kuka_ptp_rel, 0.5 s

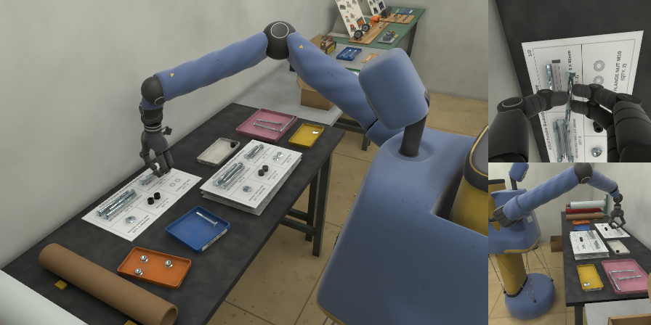R joints 118 3 -122 76 -64 30 -17, 886 109 49, 7 3 -100, -100 -4 -7, 3, tips 0 -13 158, 15 12 160, -15 12 160. Torso joints 458. Base. Camera -156 815 881, 55 -63 -55, -77 -64 -2

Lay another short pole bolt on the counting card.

PTP_REL {A1 0.19, A2 -0.73, A3 -2.39, A4 -2.35, A5 1.43, A6 0.55, A7 -8.01}
GRIP(0.2)
